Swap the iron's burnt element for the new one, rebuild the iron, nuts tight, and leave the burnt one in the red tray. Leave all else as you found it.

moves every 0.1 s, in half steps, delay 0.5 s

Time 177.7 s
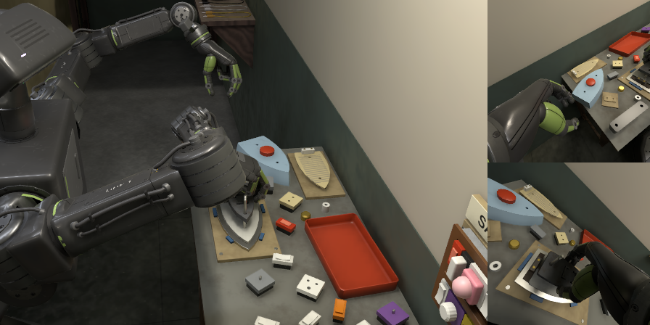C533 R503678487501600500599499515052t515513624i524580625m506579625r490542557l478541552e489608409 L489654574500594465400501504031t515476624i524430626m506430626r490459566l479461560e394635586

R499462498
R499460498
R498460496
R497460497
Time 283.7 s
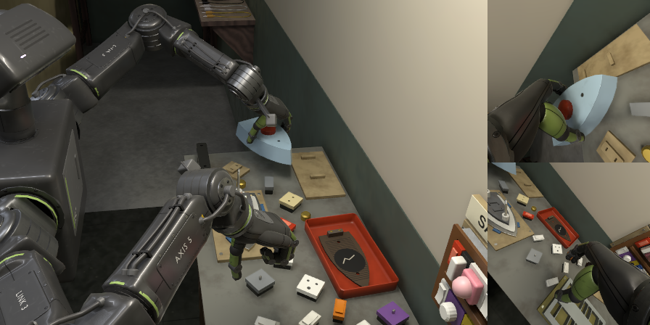C533 R511658412500600500587500549068t515505625i524588626m506588626r490540566l479539559e456621332 L520665545483594529414500450087t515503625i523402625m506401625r490458556l478458551e444607564

L471494399500518500500e519474463
L471496399500518500500e524478459
L469498400498518501500e525482456
L468498398498518501500e527482451
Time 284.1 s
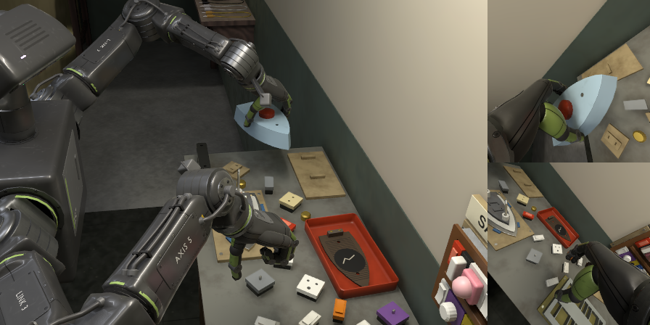C533 R511658412500600500587500549068t515505625i524588626m506588626r490540566l479539559e456621332 L517654533486594530410500456087t515503625i523402625m506401625r490458556l478458551e444601560

L470498402500518500500e527482447
L473496409500516500500e525484448
L476498421498514501500e520488452
L482512444498510501500
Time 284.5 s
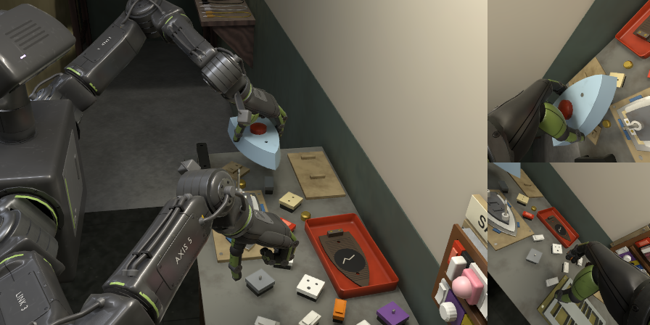C533 R511658412500600500587500549068t515505625i524588626m506588626r490540566l479539559e456621332 L512653513490594532405501468087t515503625i523402625m506401625r490458556l478458551e447597554

L488524468498506501500t500468500m501514500r500499500
L494534485
L497538497
L498534501
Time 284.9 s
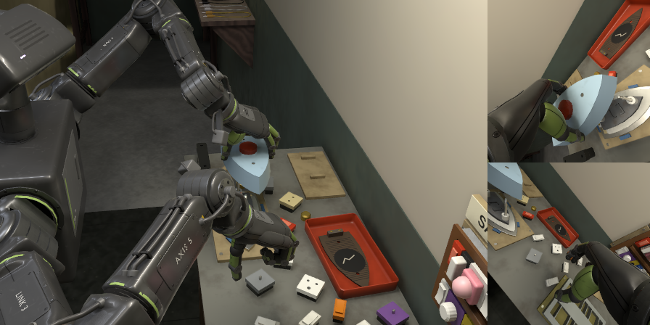C533 R511658412500600500587500549068t515505625i524588626m506588626r490540566l479539559e456621332 L505654490494594534402500481087t515503625i523402625m506401625r490458556l478458551e454593540

L499526503
L496514502
hold
hold
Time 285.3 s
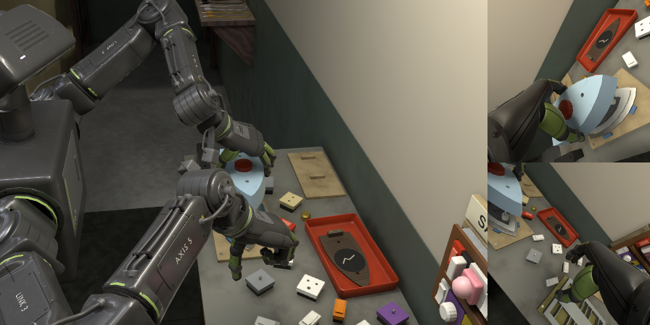C533 R511658412500600500587500549068t515505625i524588626m506588626r490540566l479539559e456621332 L504660485494594533401500484087t515503624i524402625m507401625r490457556l478458551e457594537

L499496503
hold
hold
L498500501499500498500
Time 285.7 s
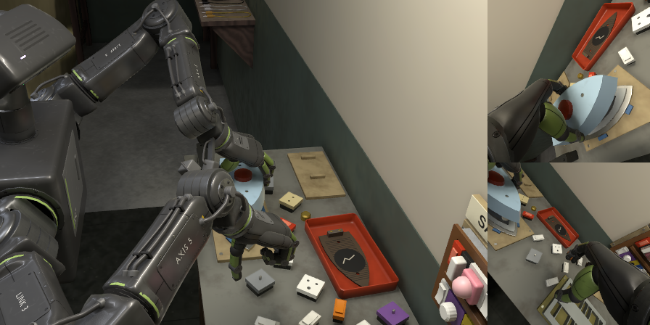C533 R511658412500600500587500549068t515505625i524588626m506588626r490540566l479539559e456621332 L504665485494594533401500484087t515503624i524402625m507401625r490457556l478458551e459597536

L496506502497502497500
L497508503497502497500
L497506503
L498506501
L498506501
Lt503468500i498519501m500515500
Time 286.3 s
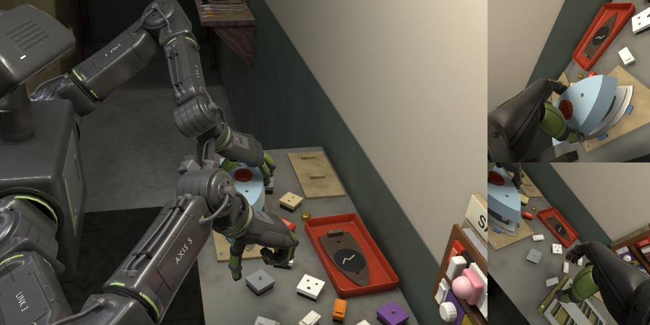C533 R511658412500600500587500549068t515505625i524588626m506588626r490540566l479539559e456621332 L504666485495594533401500484087t515503624i524402625m507401625r490457556l478458551e459598537

L496500502497500499500
hold
hold
L499496503500496500500
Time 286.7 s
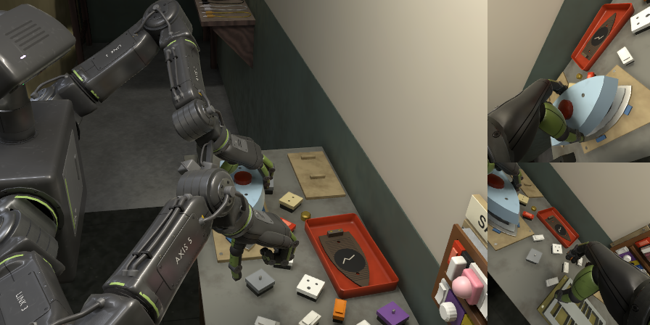C533 R511658412500600500587500549068t515505625i524588626m506588626r490540566l479539559e456621332 L504668485496595532401501485087t514503624i524402625m507401625r490457556l478458551e460599537

L497496503500494500500
L497496503500494500500
L495496504e498492495
L496496502500496500500
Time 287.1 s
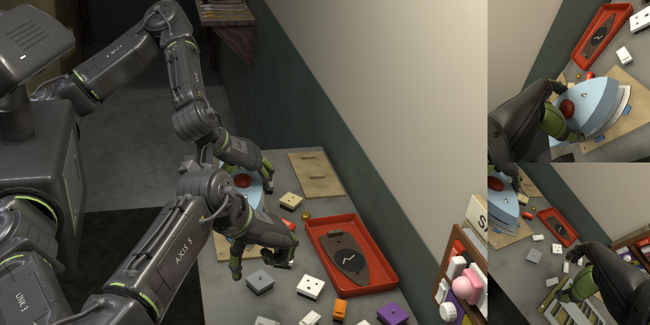C533 R511658412500600500587500549068t515505625i524588626m506588626r490540566l479539559e456621332 L504669485496595531401501485087t516503624i523402625m506401625r490457556l478458551e460599538

hold
L497498499
hold
L498496501500502500500
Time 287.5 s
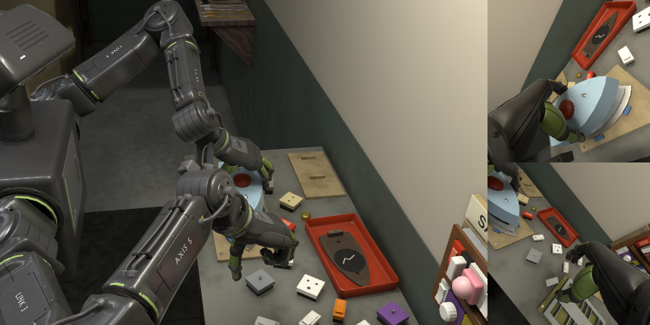C533 R511658412500600500587500549068t515505625i524588626m506588626r490540566l479539559e456621332 L504669485495595531402501482086t515504624i524403625m507401625r490457556l478458551e460598537

L499496503500504500500
hold
hold
hold
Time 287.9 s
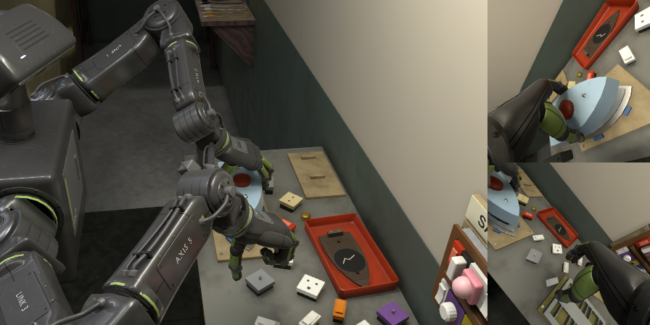C533 R511658412500600500587500549068t515505625i524588626m506588626r490540566l479539559e456621332 L503669485495595531402501481086t515503624i524402625m507401625r490457556l478458551e460598536

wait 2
L500498500499502498500
L500498500499504498500
L501498502500506500500
L500496504
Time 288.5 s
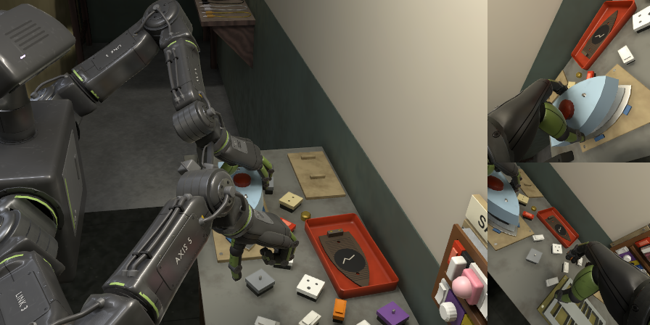C533 R511658412500600500587500549068t515505625i524588626m506588626r490540566l479539559e456621332 L504669485495595531402501482086t516504624i524402625m507402625r490457556l478458551e460598537

L501496502500504500500t500468500
hold
hold
L500496500500498500500
L498496501500496500500t498468500i500518502m500513500
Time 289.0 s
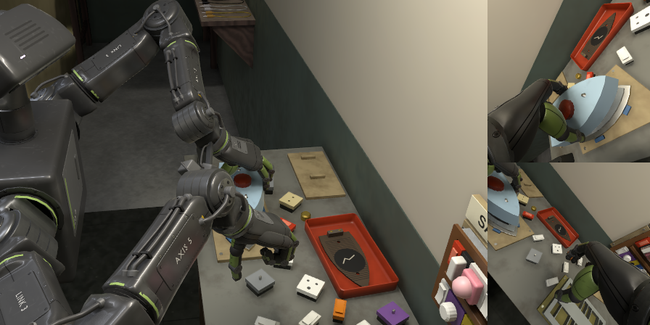C533 R511658412500600500587500549068t515505625i524588626m506588626r490540566l479539559e456621332 L504669485497595531401501486086t517504624i523403625m506402626r490457556l478458551e459598538

L496498502500496500500
L497498503500496500500
L495498504500494500500
L496496502
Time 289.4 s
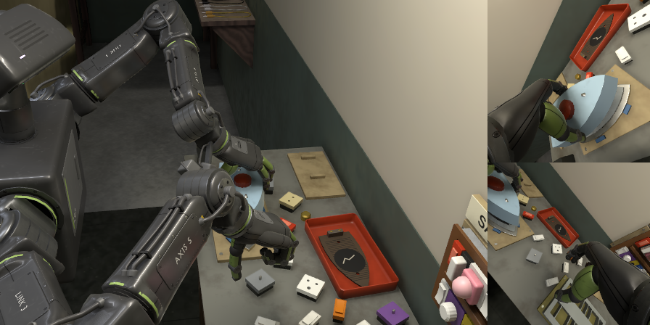C533 R511658412500600500587500549068t515505625i524588626m506588626r490540566l479539559e456621332 L504669485497595531401501487086t517504624i523403625m506402626r490457556l478458551e459598538

L497496499
hold
L497498499
L498498501500504500500
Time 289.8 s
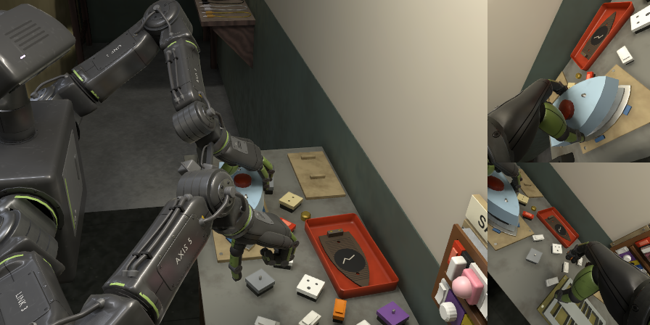C533 R511658412500600500587500549068t515505625i524588626m506588626r490540566l479539559e456621332 L504669485496595531401501484086t515504624i524403625m506402626r490457556l478458551e460598537

L499496503
L499496503499502498500
hold
hold
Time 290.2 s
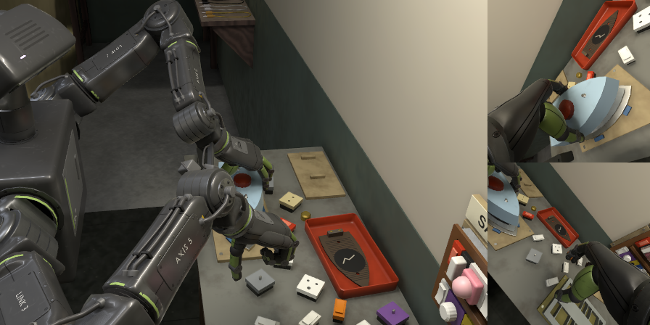C533 R511658412500600500587500549068t515505625i524588626m506588626r490540566l479539559e456621332 L504669485495595531402501482086t514504624i524403625m506401626r490457556l478458551e460598537

hold
Lt502469500i498519501
hold
hold
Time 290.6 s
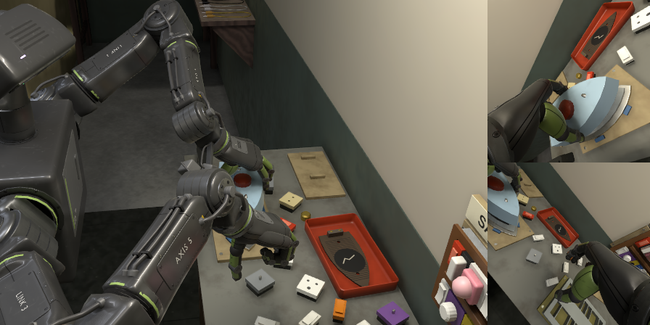C533 R511658412500600500587500549068t515505625i524588626m506588626r490540566l479539559e456621332 L504669485496595531401502484086t515504624i524403625m506402626r490457556l478458551e460598537

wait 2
L496498502500498500500
L495498502500494500500
L496498502500494500500
L497496499
L497496499
L497496499
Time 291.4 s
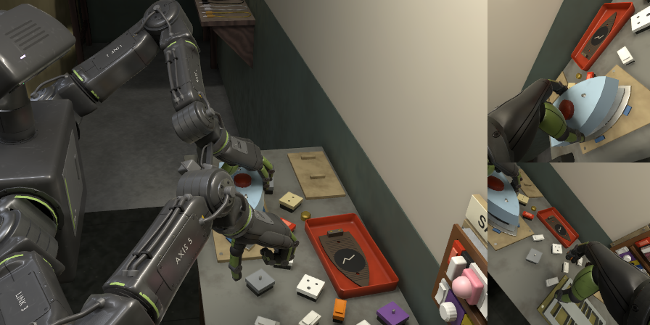C533 R511658412500600500587500549068t515505625i524588626m506588626r490540566l479539559e456621332 L504669485496595531401502484086t515504624i524403625m506402626r490457556l478458551e460598537

L498496501500504500500
L499498503500506500500
L501498506500508500500
L502498505500508500500
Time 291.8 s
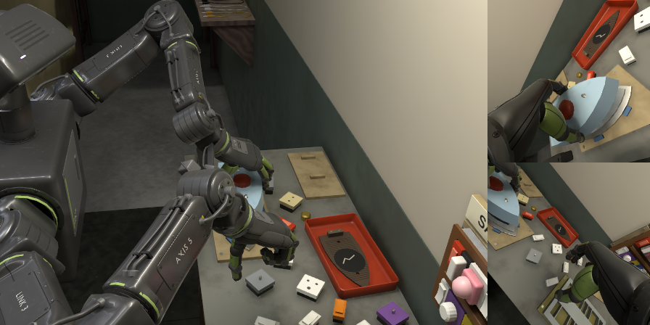C533 R511658412500600500587500549068t515505625i524588626m506588626r490540566l479539559e456621332 L504669485495595531402501481086t515504624i524403625m506402626r490457556l478458551e460598536

L501496502
L502496499500504500500
L501496497500502500500
L499496498497498499500
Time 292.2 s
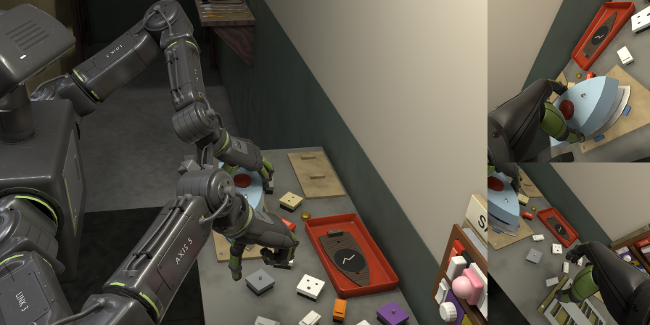C533 R511658412500600500587500549068t515505625i524588626m506588626r490540566l479539559e456621332 L504669485496595531401501484086t515504624i524403625m506402626r490457556l478458551e460598537

L498498501497496499500
L497498503500494500500t498468500i499518501m501512499
hold
hold
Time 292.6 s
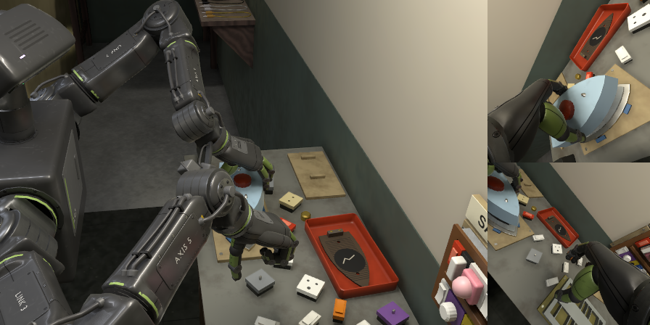C533 R511658412500600500587500549068t515505625i524588626m506588626r490540566l479539559e456621332 L504669485497595532401501488086t517504624i523403625m506403626r490457556l478458551e459599538

hold
hold
hold
L498498501497500499500
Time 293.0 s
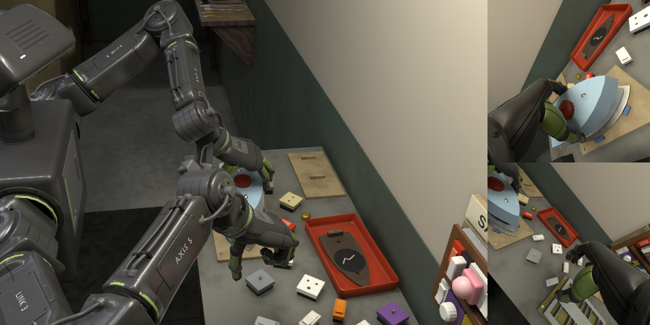C533 R511658412500600500587500549068t515505625i524588626m506588626r490540566l479539559e456621332 L504669485496595531401501485086t516504624i523403625m506402626r490457556l478458551e460599538

L498498501493502499500
L496500502490502498500
L497502503489502496500
L499506503e497502508
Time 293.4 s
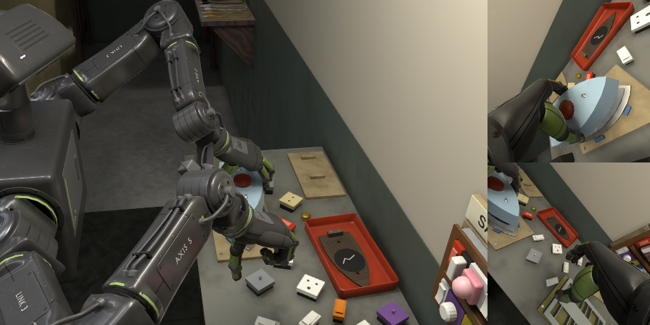C533 R511658412500600500587500549068t515505625i524588626m506588626r490540566l479539559e456621332 L504669485496595531401501484086t515504624i524403625m506402626r490457556l478458551e460599537

L498508501e500500500
L498506501t502468500e503502497
L498508501e504504498
hold
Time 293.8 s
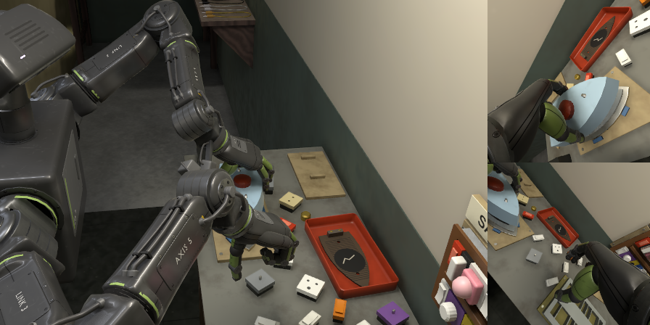C533 R511658412500600500587500549068t515505625i524588626m506588626r490540566l479539559e456621332 L504669485498596526401502485086t514504624i524403625m506402625r490457556l478458551e459600540

hold
hold
L498496501496500500500
L499494503493500499500
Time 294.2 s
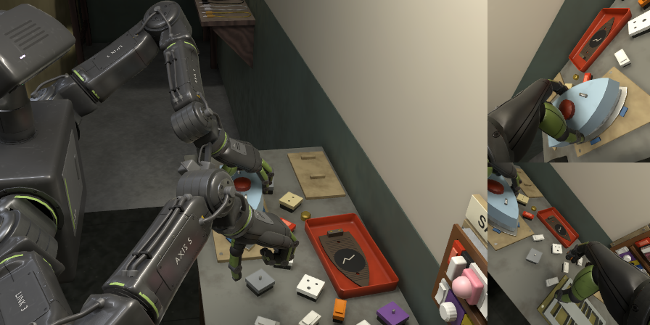C533 R511658412500600500587500549068t515505625i524588626m506588626r490540566l479539559e456621332 L504671485498597525401502485086t514504624i523403625m506402625r490457556l478458551e459600541

L499494503490500498500
L499494503490500498500
L497494503490500498500
L498494501491500500500
L498500501
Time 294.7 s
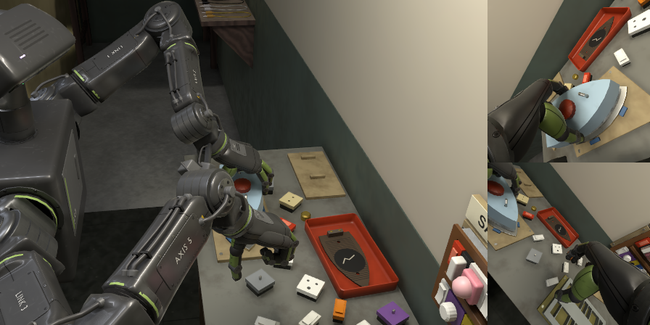C533 R511658412500600500587500549068t515505625i524588626m506588626r490540566l479539559e456621332 L504672485498597524401502485086t514504624i523403625m506402625r490457556l478458551e459601541

L499504503
L498506501
L498504501
L498502501
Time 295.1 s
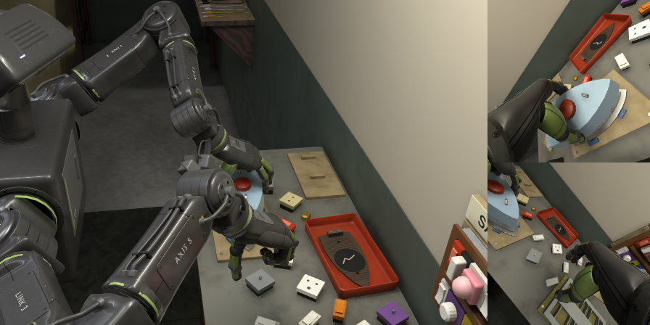C533 R511658412500600500587500549068t515505625i524588626m506588626r490540566l479539559e456621332 L504671485500598517401503485086t515504624i523403625m506402625r490457556l478458551e457602545

hold
Lt504469500m500513500
hold
L498498501499500498500
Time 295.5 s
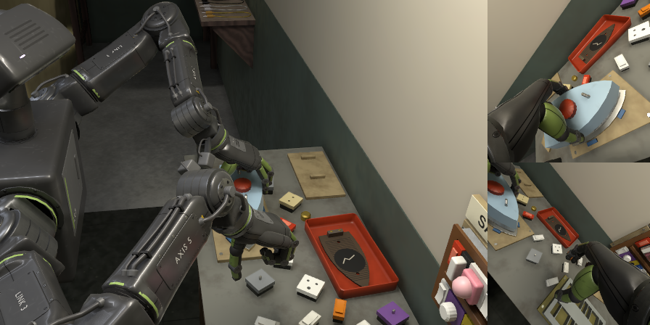C533 R511658412500600500587500549068t515505625i524588626m506588626r490540566l479539559e456621332 L504672485500599516401502485086t514504624i523404625m506402625r490457556l478458551e457603546

L498504501497500497500
L496510502493500499500
L497520503493500499500
L498526501495500498500
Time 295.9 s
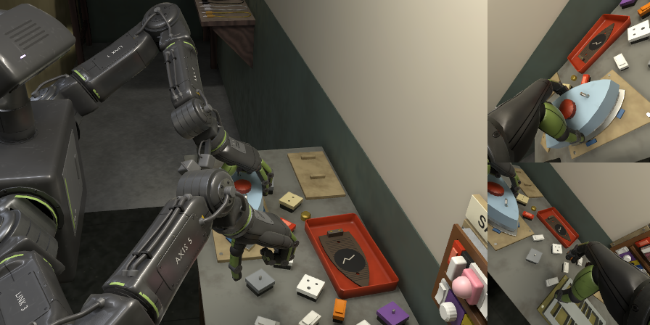C533 R511658412500600500587500549068t515505625i524588626m506588626r490540566l479539559e456621332 L504672485499599515401502485086t515504624i523404625m507402625r490457556l478458551e458603546

L498528501
L498524501e507510497
L498520501e505506498
L498514501t501468500e504506498
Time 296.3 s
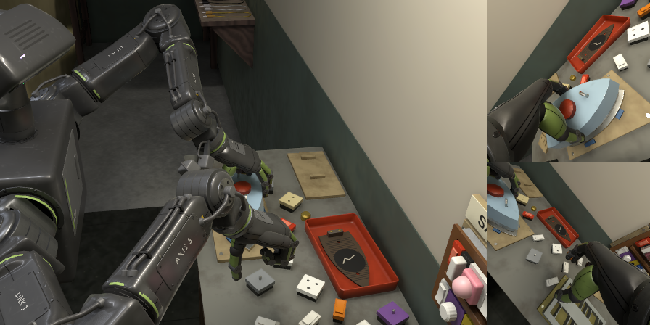C533 R511658412500600500587500549068t515505625i524588626m506588626r490540566l479539559e456621332 L504674485501599512401502485086t516504624i523404625m506402625r490457556l478458551e458605548

Le504506498
hold
hold
hold
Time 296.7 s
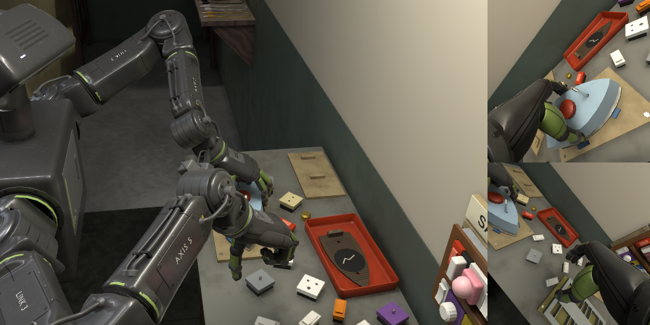C533 R511658412500600500587500549068t515505625i524588626m506588626r490540566l479539559e456621332 L504681485501599511401503485086t516504624i523404625m506402625r490457556l478458551e459608547

L498496501
L499494503
L499492503
L497490503499500498500
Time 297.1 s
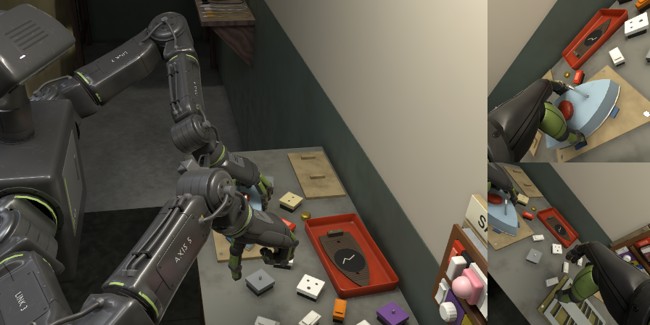C533 R511658412500600500587500549068t515505625i524588626m506588626r490540566l479539559e456621332 L504682485501599511401503485086t515504624i523404625m506402625r490457556l478458551e460609547

hold
L497496503
L497500503
L496502502
